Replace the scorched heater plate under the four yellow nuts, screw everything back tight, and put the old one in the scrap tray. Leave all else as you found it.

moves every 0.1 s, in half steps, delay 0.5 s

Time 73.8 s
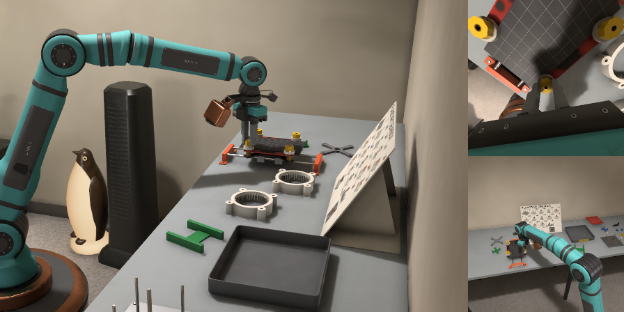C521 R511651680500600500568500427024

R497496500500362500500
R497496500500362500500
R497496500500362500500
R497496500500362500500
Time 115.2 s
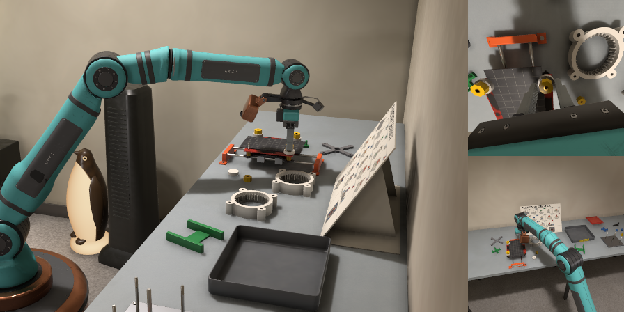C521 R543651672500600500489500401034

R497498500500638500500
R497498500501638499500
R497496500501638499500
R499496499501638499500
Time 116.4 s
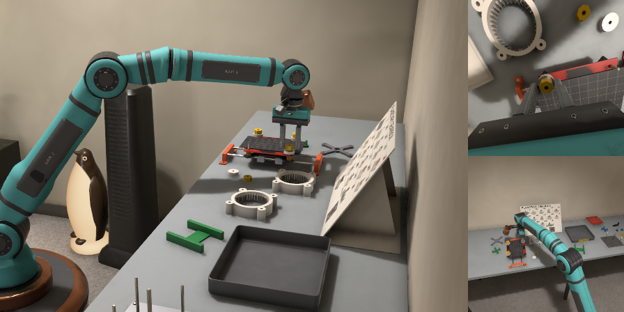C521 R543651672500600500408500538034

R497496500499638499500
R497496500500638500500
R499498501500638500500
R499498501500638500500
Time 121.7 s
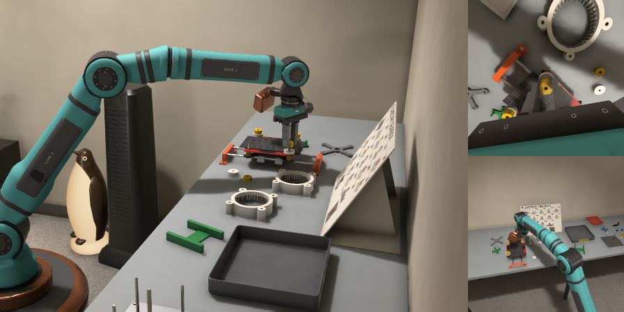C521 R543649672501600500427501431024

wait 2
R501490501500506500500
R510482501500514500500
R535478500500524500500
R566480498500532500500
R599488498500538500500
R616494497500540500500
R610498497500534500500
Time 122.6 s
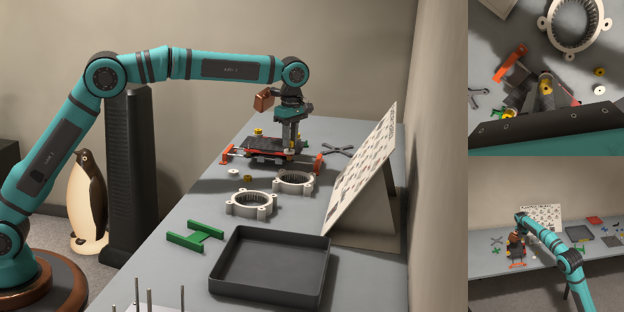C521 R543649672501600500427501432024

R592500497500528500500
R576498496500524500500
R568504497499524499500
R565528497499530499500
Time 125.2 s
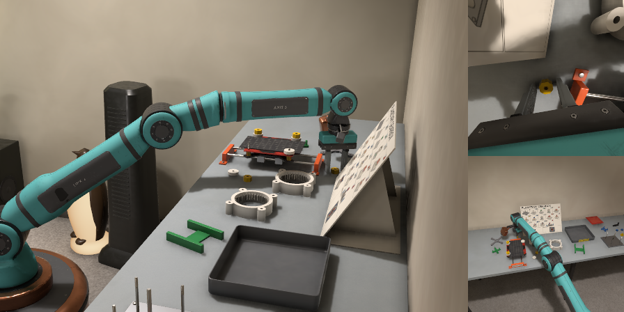C521 R580670671500600500401500487039

R442454502500570500500
R439482502500554500500
R441494503500546500500
R438496503499548499500
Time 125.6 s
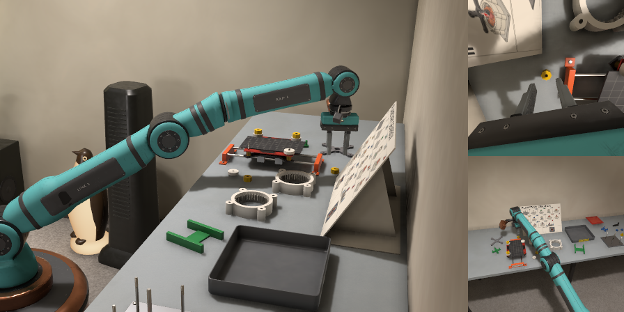C521 R580653671500600500401500510043

R419496503499562499500
R394494504499580499500
R380498505501590499500
R383508505501588499500
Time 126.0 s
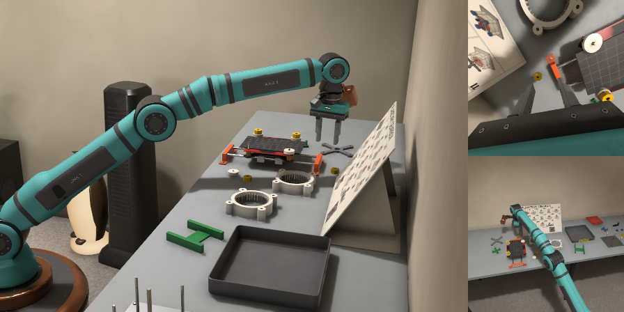C521 R571646671500600500413500550046

R414526503501566499500
R449544503500538500500
R479544503500516500500
R493536502
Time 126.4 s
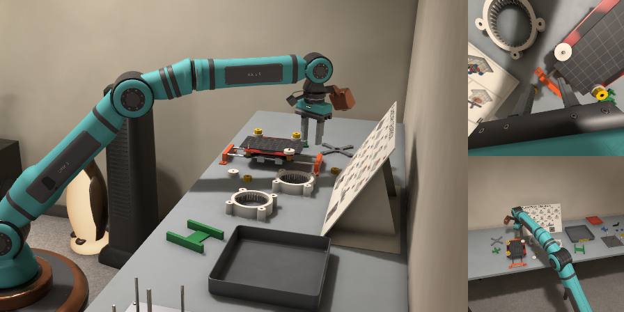C521 R557646671500600499439500579046

R497516500
R497504500500500500481
hold
hold
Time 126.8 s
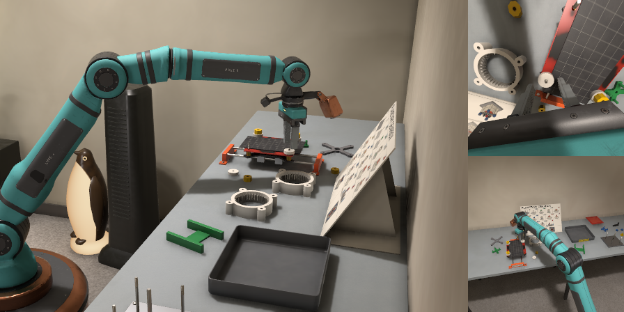C521 R543651672500600500471500596046

hold
hold
R497496500500498500494
hold
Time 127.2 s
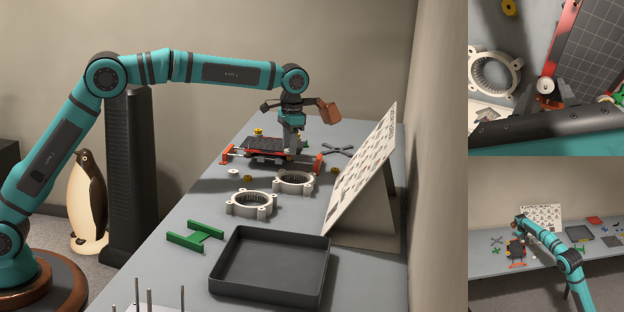C521 R543654672500600500472500596034

hold
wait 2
R497488500500514500500
R499478501500528500500
R497460500500548500500
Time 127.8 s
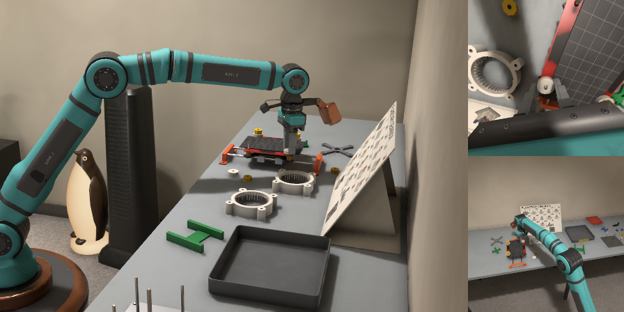C521 R543654672500600500471500596032

R496450499500562500500
R478452488499574499500
R455460475499578499500
R424474459500580500500
R402490447500580500500
R405520447500580500500
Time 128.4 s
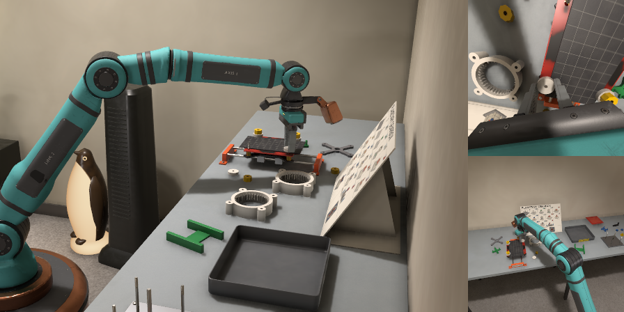C521 R543652672500600500484500599032

R423548457499578501500
R455582475499570501500
R478604491499560501500
R493602499500540500500
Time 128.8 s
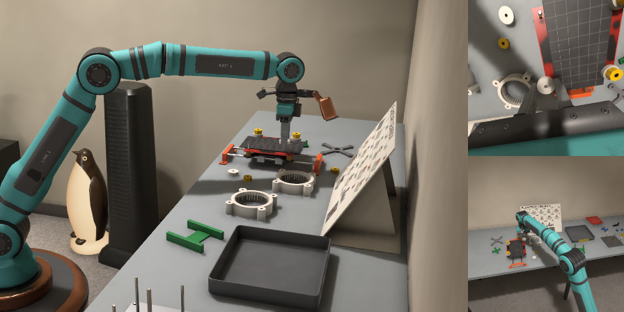C521 R537645668500600500529500596032

R497586500500522500500
R497558500
R497534500
R497514500
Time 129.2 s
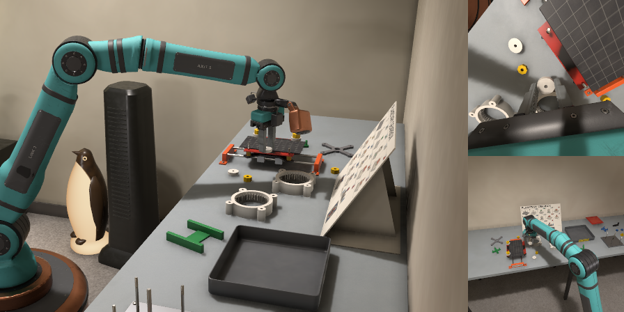C521 R524651661500600500569500573032

R497504500500500500514
hold
hold
hold
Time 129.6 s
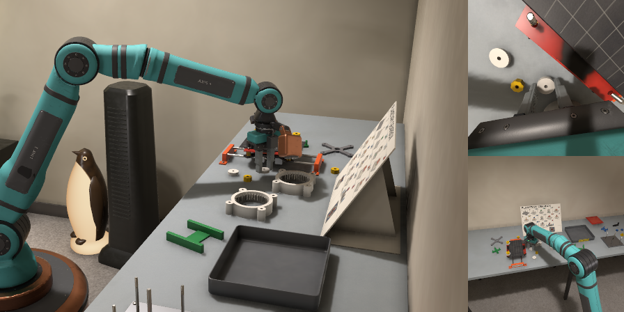C521 R523667660500600500581500559032

hold
hold
R500478500
R500454500500502500500
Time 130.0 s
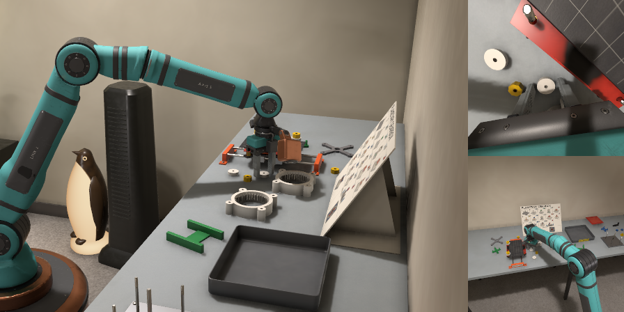C521 R523670660500600500581500559046

R499418501500514500500
R499392504500528500500
R508384515499550499500
R520396532499566499494
R540432563500576500500
R560464592500580500500
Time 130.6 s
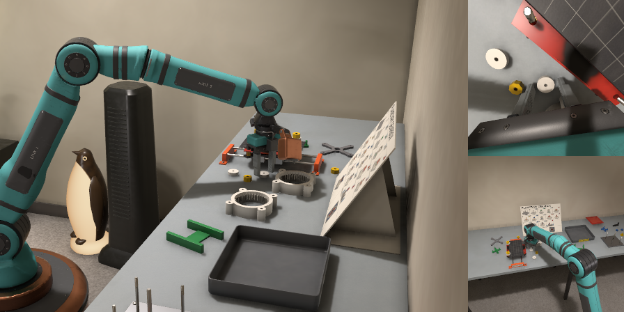C521 R523667660500600500581500559046

R574488612501580501500
R578496619500580500500
R578498619500580500500
R577498621500580500500
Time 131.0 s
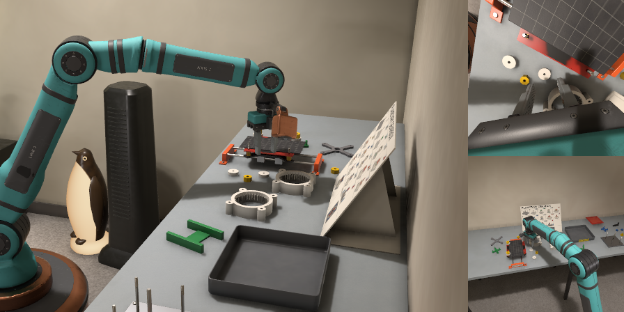C521 R524650662500600500593500538040

R572504614501576499500
R566510603501568499500
R546524571501548499500
R528534541501528501500
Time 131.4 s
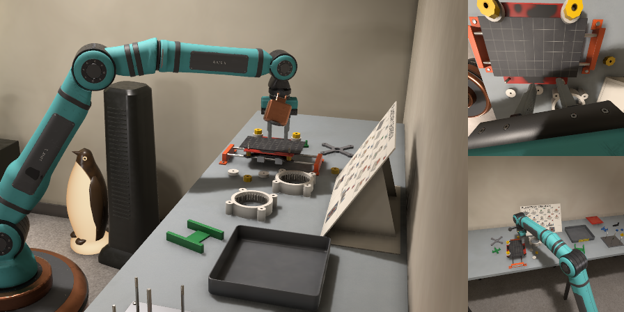C521 R535645679500600500600500491040

R509534517501512501500
R502524504
R499512501
R499504499501500499471
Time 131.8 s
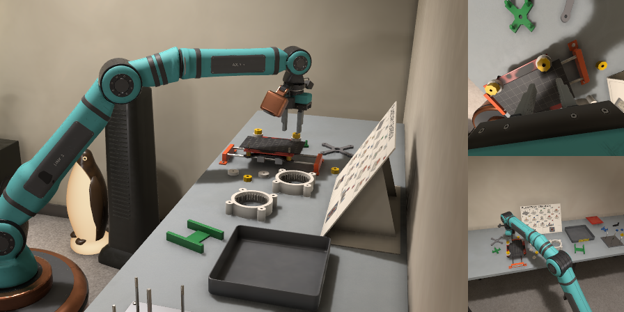C521 R548646698500600499586500449040

hold
hold
hold
hold
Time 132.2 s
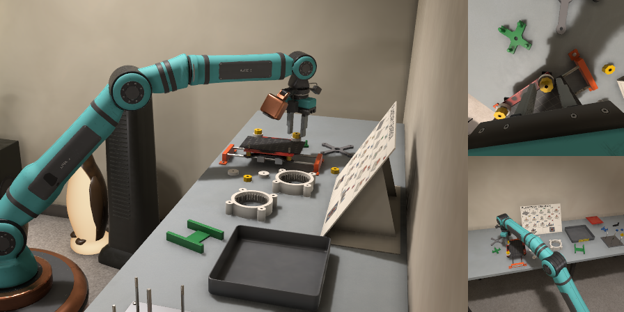C521 R552651704499600500578500438040

hold
R497498500500454500500
R497498500500410500500
R497498500500372500500
R497496500500364500500
R499496499500364500500
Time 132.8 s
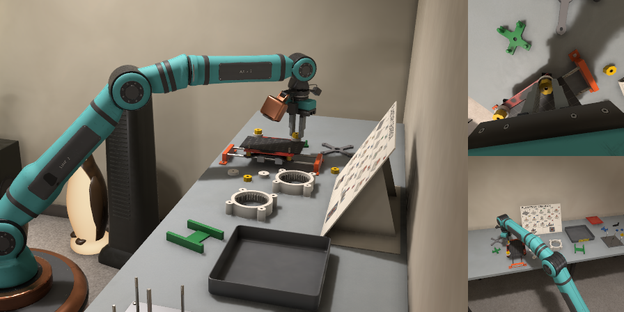C521 R552652704500600500578500438024

R499496499500364500500
R499496499500364500500
R499496499500364500500
R500496500500364500500
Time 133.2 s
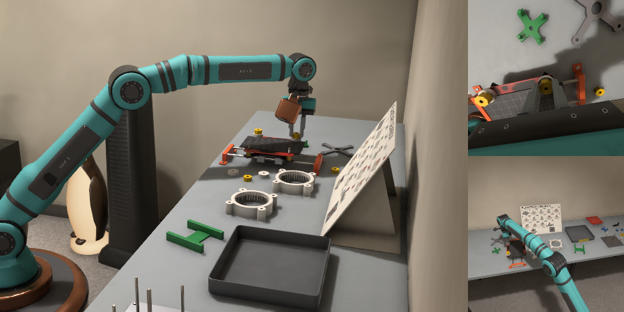C521 R552652704500600500599500483024

R500496500500364500500
R500496500500364500500
R500496500500364500500
R501496501500364500500
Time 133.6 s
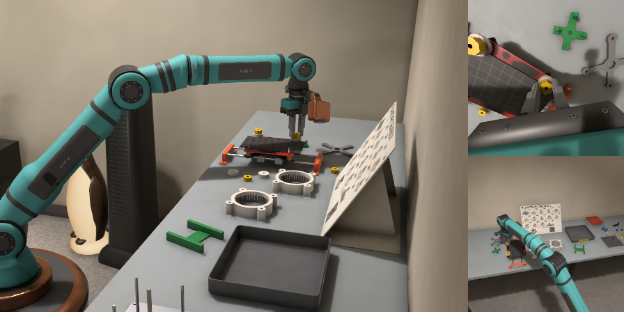C521 R552652704500600500581500559024

R501496501500364500500
R501496501500364500500
R501496501501364499500
R500496503501364499500
